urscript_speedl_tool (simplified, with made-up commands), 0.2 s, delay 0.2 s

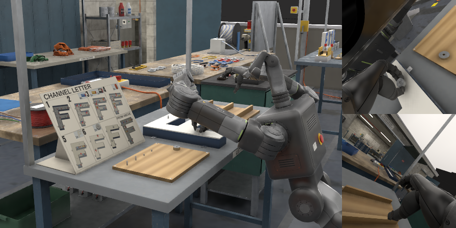R 298 406 2153, -42 77 49, -50 -64 58, 86, tips 15 -4 124, 21 98 125, 4 97 125, -13 98 122, -27 94 107. L 121 518 1730, 0 100 -1, -74 1 68, 19, tips 14 -28 124, 24 -61 126, 6 -62 125, -10 -43 56, -22 -42 51. Base. Camera 566, 0 25 97, 100 -1 0

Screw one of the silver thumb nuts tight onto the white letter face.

right: speedl(in_tool([0.000, 0.000, 0.000, 0.00, 0.00, 0.00]), a=5)
right: rq_move(26)
right: set_thumb([0.000, 0.000, 0.000])
right: set_index([0.000, 0.000, 0.000])
right: set_middle([0.000, 0.000, 0.000])
right: set_ring([0.000, 0.000, 0.000])
right: set_little([0.000, 0.000, 0.000])
left: speedl(in_tool([0.002, 0.001, 0.000, -0.01, -0.01, -2.10]), a=5)
left: rq_move(191)
left: set_thumb([0.000, 0.006, 0.000])
left: set_index([0.002, -0.012, 0.002])
left: set_middle([0.000, -0.011, 0.002])
left: set_ring([0.000, 0.000, 0.000])
left: set_little([0.000, 0.000, 0.000])
set_base([0.000, 0.000, 0.00])
